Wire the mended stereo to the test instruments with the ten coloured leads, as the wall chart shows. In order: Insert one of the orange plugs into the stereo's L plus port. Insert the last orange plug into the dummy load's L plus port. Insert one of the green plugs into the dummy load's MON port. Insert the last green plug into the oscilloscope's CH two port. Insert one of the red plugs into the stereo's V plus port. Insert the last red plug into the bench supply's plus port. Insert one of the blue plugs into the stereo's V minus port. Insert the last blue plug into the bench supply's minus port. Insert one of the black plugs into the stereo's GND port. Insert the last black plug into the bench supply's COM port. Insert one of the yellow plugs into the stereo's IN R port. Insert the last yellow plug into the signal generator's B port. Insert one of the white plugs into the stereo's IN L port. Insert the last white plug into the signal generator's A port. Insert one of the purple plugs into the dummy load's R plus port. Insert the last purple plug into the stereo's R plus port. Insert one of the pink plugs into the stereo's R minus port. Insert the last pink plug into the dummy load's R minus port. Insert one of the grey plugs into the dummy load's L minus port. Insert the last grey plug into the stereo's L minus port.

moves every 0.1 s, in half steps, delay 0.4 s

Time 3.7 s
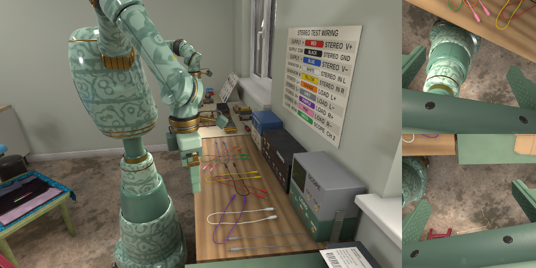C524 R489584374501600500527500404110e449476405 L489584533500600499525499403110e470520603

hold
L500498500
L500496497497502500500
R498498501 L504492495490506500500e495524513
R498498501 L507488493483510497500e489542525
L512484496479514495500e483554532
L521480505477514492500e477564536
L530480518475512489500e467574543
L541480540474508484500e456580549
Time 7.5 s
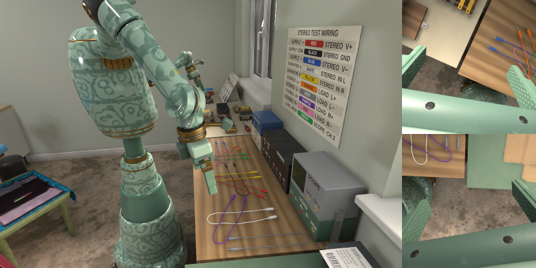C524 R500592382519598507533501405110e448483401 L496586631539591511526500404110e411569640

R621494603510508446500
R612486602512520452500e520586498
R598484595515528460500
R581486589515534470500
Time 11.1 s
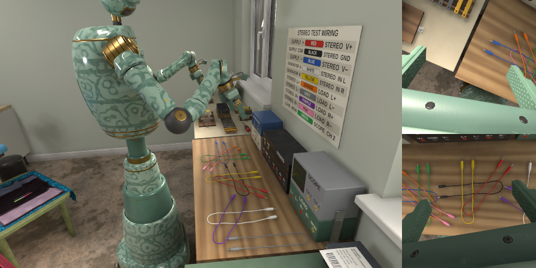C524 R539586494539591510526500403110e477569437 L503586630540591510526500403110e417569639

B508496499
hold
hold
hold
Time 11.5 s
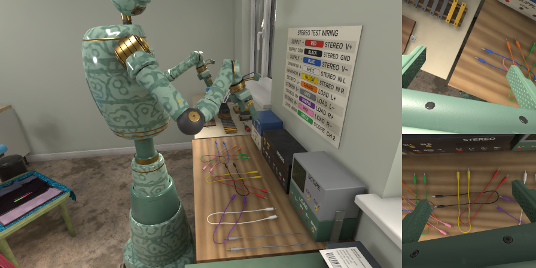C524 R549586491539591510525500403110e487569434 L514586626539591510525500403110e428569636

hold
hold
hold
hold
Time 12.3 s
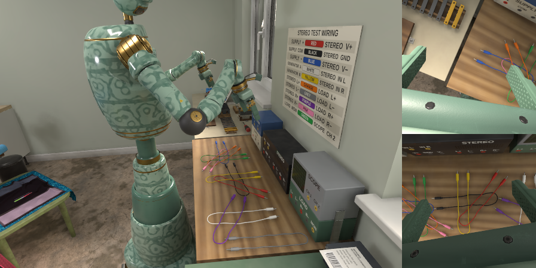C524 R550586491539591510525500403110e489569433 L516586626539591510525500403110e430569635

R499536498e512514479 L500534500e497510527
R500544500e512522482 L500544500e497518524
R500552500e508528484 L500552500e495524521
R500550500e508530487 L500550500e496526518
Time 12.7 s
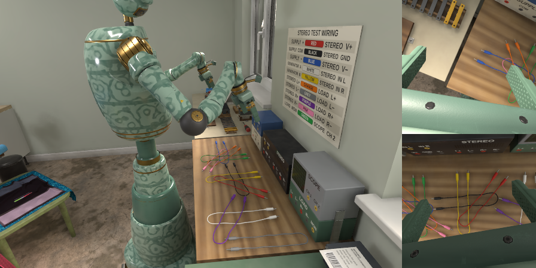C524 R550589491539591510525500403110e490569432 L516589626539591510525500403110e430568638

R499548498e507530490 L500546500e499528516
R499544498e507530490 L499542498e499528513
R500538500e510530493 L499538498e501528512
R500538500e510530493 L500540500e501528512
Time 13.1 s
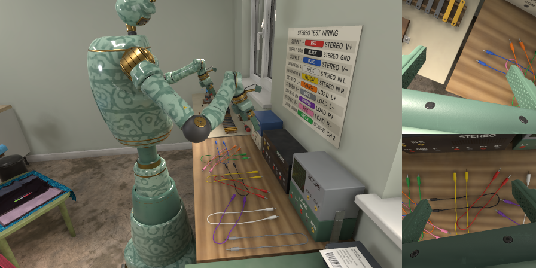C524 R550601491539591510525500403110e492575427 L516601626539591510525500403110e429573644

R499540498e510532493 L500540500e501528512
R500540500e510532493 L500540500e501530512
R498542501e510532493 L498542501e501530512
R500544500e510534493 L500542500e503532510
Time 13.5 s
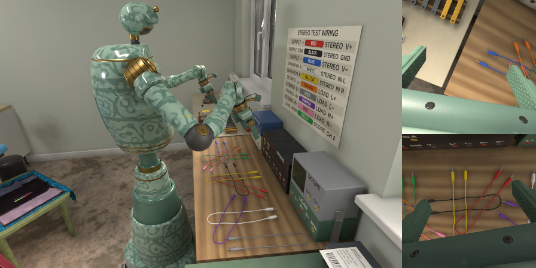C524 R550609491539591510525500403110e494580425 L516609626539591510525500403110e429578646

R499542498e510534493 L500542500e503532510
R500540500e511534495 L500542500e503532510
R500542500e511534495 L500542500e503530510
R499542498e511534495 L498540501e503530510
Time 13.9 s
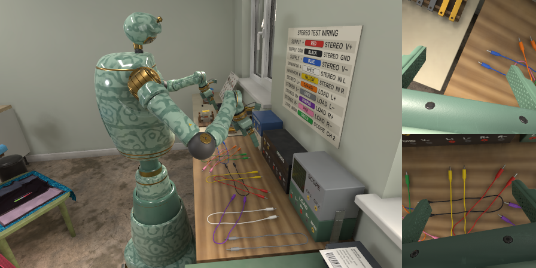C524 R550618491539591510525500403110e496587424 L516618626539591510525500403110e429584648

R499542498e510532493 L497540500e503530510
R500542500e513530493 L499540498e504528512
R500542500e513530493 L500542500e504528512
R498536501e513530493 L500540500e504526512
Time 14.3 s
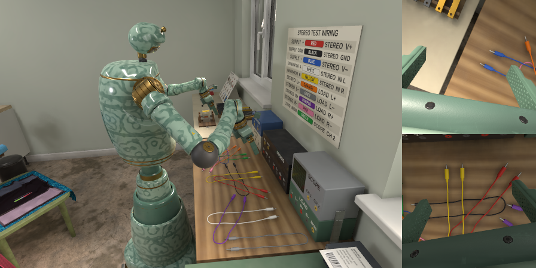C524 R550629491539591510525500403110e498596422 L516629626539591510525500403110e430593651

R497530500e514526492 L500528500e505522514
R499518498e514516492 L499518498e505514514
Re511502495 Le501502509
hold
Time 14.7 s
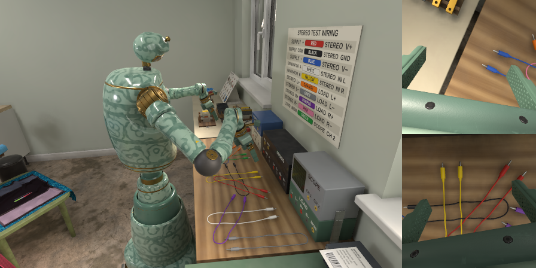C524 R550637491539591510525500403110e500601420 L516637626539592510525500403110e430598653

hold
L498502501500500500500
L500502500
R498502501500500500460 L500500500500500500460
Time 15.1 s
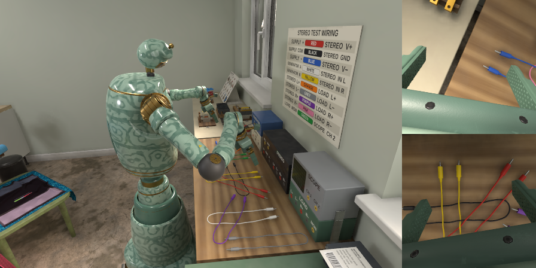C524 R551640491539591510525500403110e502605419 L516640626539591510525500403110e431601656

R499504516500496500460 L499492498500500500460
R500508537500492500460 L500480500502500499460
R501512566500484500460 L500476500502500499460
R500518593500478500460 L498480501500500500460
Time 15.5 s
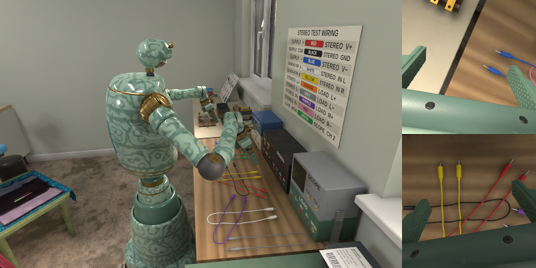C524 R550640491539591510525500403110e502604419 L516640626539591510525500403110e431600656

R498520607500476500482 L498486501500500500484
R499520612500474500500 L500494500
R499522612500472500500
R498522610502472499500
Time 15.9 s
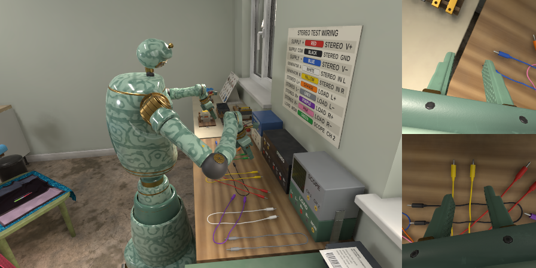C524 R550642501538591514534500406030e505608425 L515636626540591511525500403028e432599656

R498520610502474499500
R498520610502474499500
R499522612502474499500
R499522612502474499500
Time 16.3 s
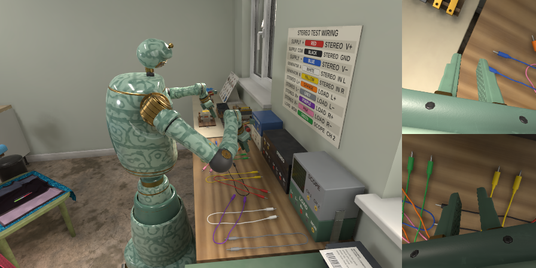C524 R550647525534592520551500414023e512614444 L516635626540591511525500403022e432598656

R500520610502472499500
R499520609502472499500
R499524602502476499500
R498530590502478499500
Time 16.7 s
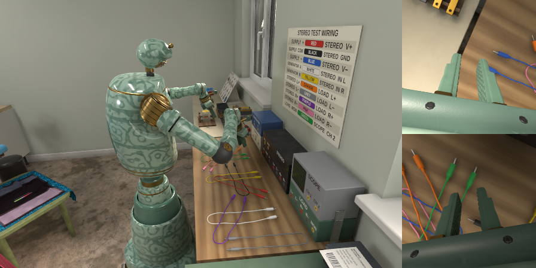C524 R550652549530592527567500426023e514617463 L516635626540591511525500403022e432598656

R498536563502484499500
R501538532
R501528509
R500512500
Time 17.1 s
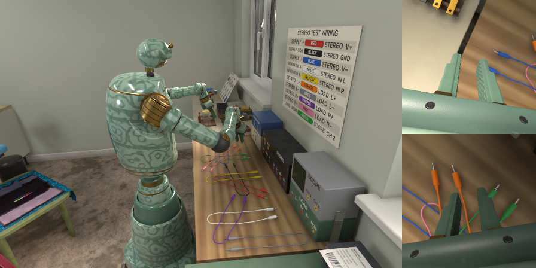C524 R550658574523592532581500442023e513614488 L516635626540591511525500403022e432598656

hold
hold
R500516500
R500530503
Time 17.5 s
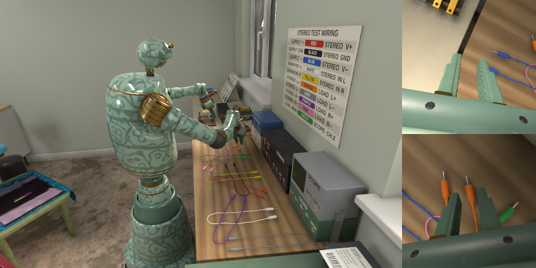C524 R550664578523592533583500444023e511614492 L516635626540591511525500403022e432598656

R500536503
R500534503502498499500
R500532500
R499528498500500500500
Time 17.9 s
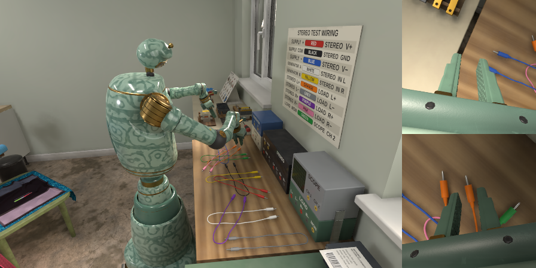C524 R550666579523592533583500444023e511615492 L516635626540591511525500403022e432598656

R497516500
hold
R500500500
R502500499500500500477
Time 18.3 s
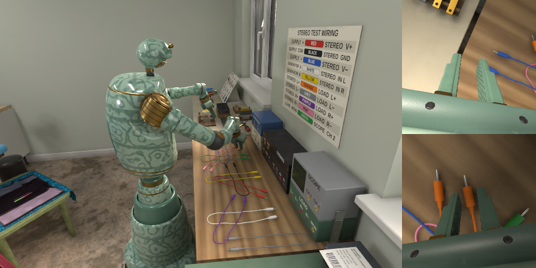C524 R550674579522591534583500445023e508617494 L516635626540591511525500403022e432598656

hold
hold
hold
hold
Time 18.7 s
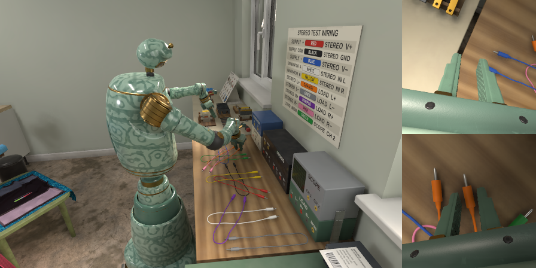C524 R550675579522591534583500445020e508617494 L515635626540591511525500403022e432598656

hold
R498478497
R497454495
R494434492
R490426485500502500500
R481416474503506500500
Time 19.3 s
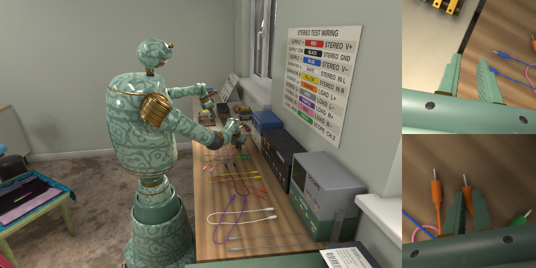C524 R550675579522591534583500445010e508617494 L516635626540591511525500403022e432598656

R476408463504510499500e522492452
R473404455503510498500
R471404452503510498500
R469404451503512498500
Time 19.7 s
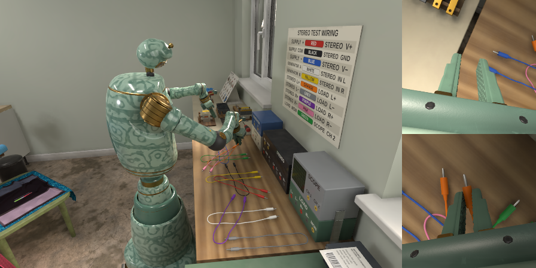C524 R549662577523591534583500444010e511616490 L516635626540591511525500403022e432598656

R471404449503512498500
R471404449503512498500
R469404451503512498500
R471402452502512496500
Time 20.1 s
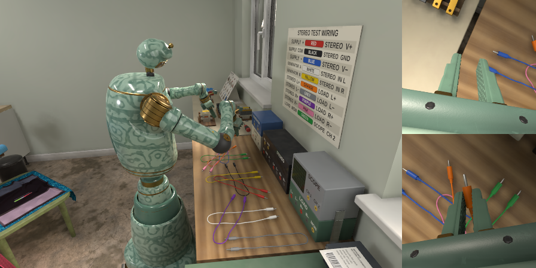C524 R543642568528589535579500438010e516614480 L516635626540591511525500403022e432598656

R475400454502512496500
R478396459505512497500
R481392467507510495500e529402482
R486388478507510493500e523400491
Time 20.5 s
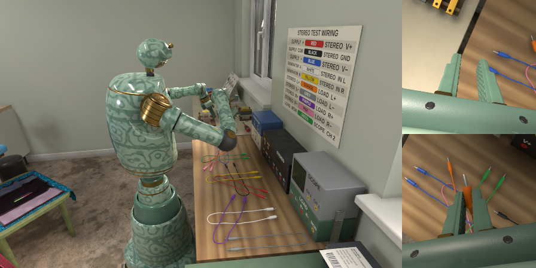C524 R537622557533587536573500431010e521606472 L516635626540591511525500403022e432598656

R492384486506508491500e518396494
R498384494507506490500e510400497
R502384499510506490500e501406502
R501392502510506490500e497416502
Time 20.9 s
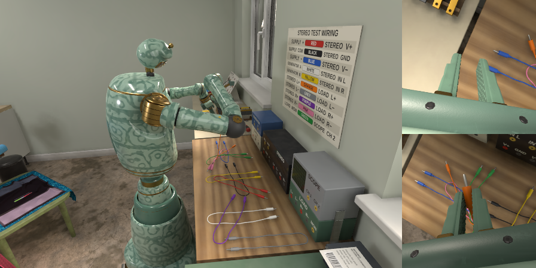C524 R532600548540584536567500426010e529588467 L516635626540591511525500403022e432598656

R501402502507504490500e493428505
R501422502507504493500e493448505
R502434499505504494500e492456506
R502442499505502494500
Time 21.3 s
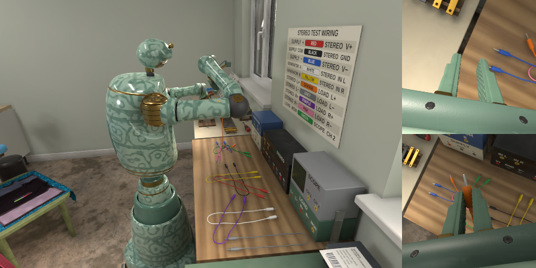C524 R532572547549578539562500422010e531562467 L516635626540591511525500403022e432598656

R500442500505502494500
R500442500504504495500
R501442502504504495500
R500442500504502492500e490470507
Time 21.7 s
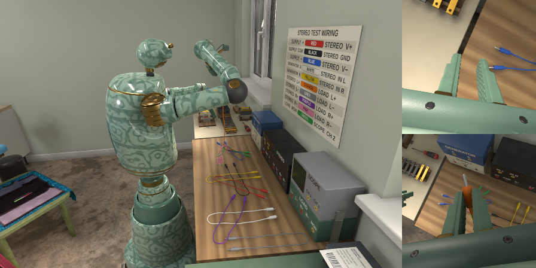C524 R532556547554573541560500420010e529551468 L516635626540591511525500403022e432598656

R502440499504502492500
R502428499507504493500
R502414499507504493500
R500400500507504490500e476450515
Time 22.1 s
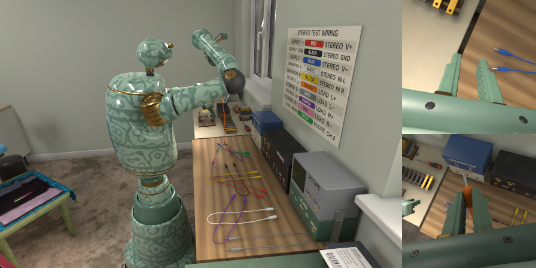C524 R532544547558570542558500419010e527543468 L516635626540591511525500403022e432598656

R501390502508506487500e472448523
R503388500508506487500e469450522
R502392499508504487500e464448516
R502414499506504488500e467454506
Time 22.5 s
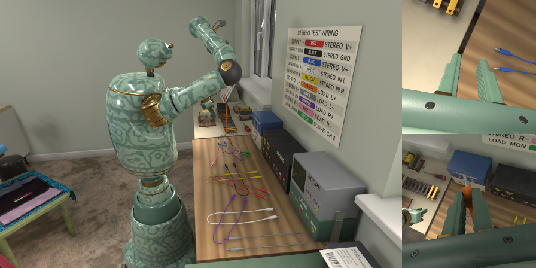C524 R533530547562566543557500418010e524535469 L516635626540591511525500403022e432598656

R502442499506504491500
R500472500
R500490500
hold
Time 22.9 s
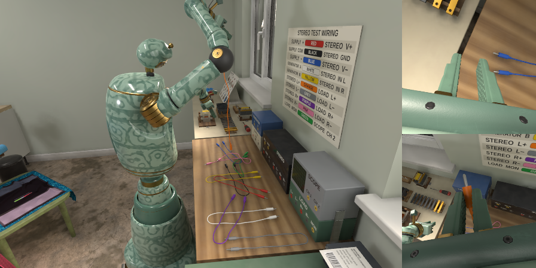C524 R533504547569557544553500415010e515521474 L516635626540591511525500403022e432598656

hold
hold
hold
hold
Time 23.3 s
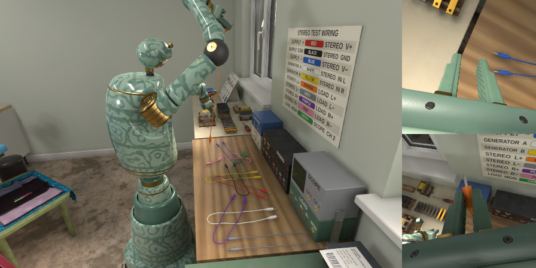C524 R533499547572554544552500415010e513520474 L516635626540591511525500403022e432598656

hold
hold
hold
hold
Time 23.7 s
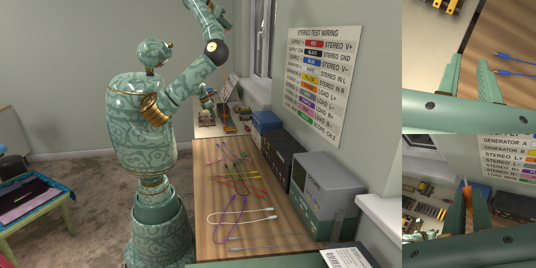C524 R533499547572554544552500415010e513520474 L516635626540591511525500403022e432598656

hold
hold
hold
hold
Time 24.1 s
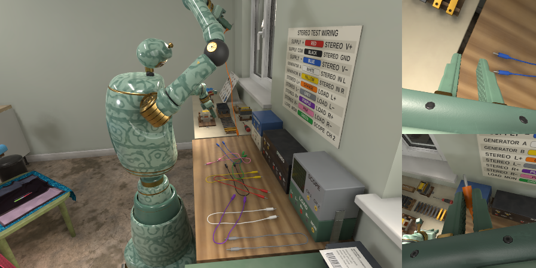C524 R533499547572554544552500415010e513520474 L516635626540591511525500403022e432598656

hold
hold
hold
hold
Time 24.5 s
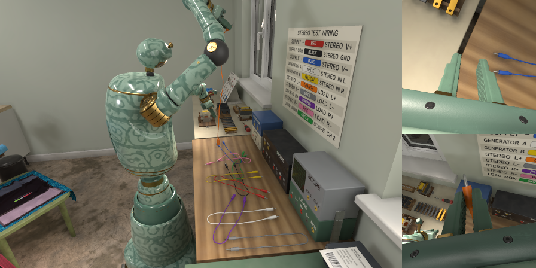C524 R533499547572554544552500415010e513520474 L516635626540591511525500403022e432598656

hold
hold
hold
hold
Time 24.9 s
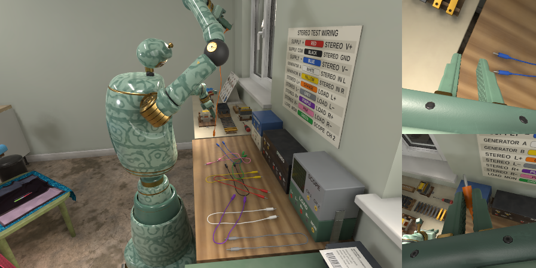C524 R533499547572554544552500415010e513520474 L516635626540591511525500403022e432598656

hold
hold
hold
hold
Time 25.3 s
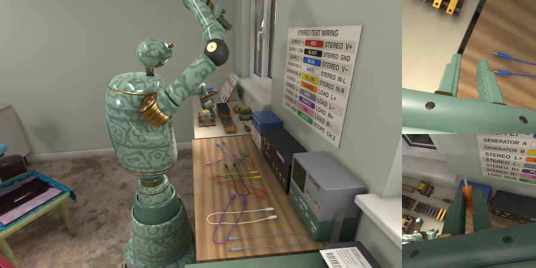C524 R533499547572554544552500415010e513520474 L516635626540591511525500403022e432598656

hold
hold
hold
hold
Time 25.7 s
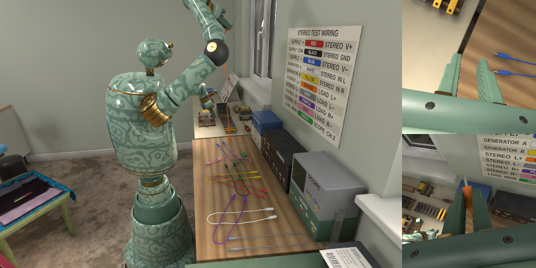C524 R533499547572554544552500415010e513520474 L516635626540591511525500403022e432598656

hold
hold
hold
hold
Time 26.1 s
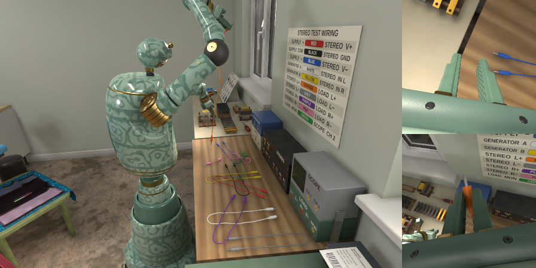C524 R533499547572554544552500415010e513520474 L516635626540591511525500403022e432598656

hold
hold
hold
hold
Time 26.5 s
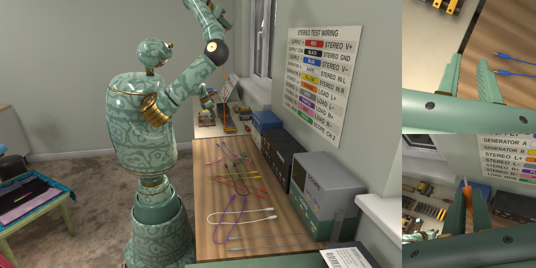C524 R533499547572554544552500415010e513520474 L516635626540591511525500403022e432598656

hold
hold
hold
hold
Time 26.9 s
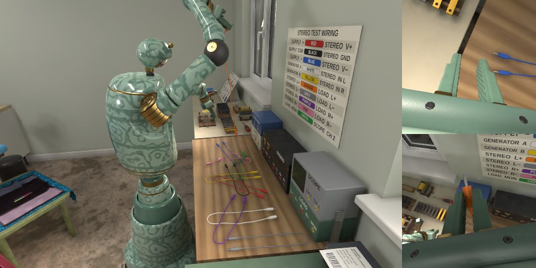C524 R533499547572554544552500415010e513520474 L516635626540591511525500403022e432598656

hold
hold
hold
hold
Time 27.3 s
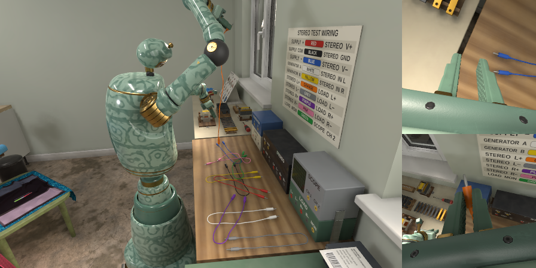C524 R533499547572554544552500415010e513520474 L516635626540591511525500403022e432598656

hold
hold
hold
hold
